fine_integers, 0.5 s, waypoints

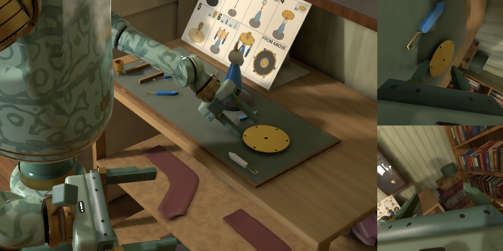R 358 -391 1085, 87 49 -7, 46 -85 -25, 110. L 416 315 775, 79 -8 -60, 60 -7 80, 55. Base. Camera 512 -1008 1656, -15 81 -56, 98 21 4
35770,-39124,108499,-19687,-2626,-17193,11000,41587,31473,77550,17433,15623,7796,5493,0,0,0

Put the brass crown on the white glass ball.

35907,-39100,108472,-19696,-2625,-17183,11000,41681,31516,77602,15316,13712,9491,5513,23,2,1
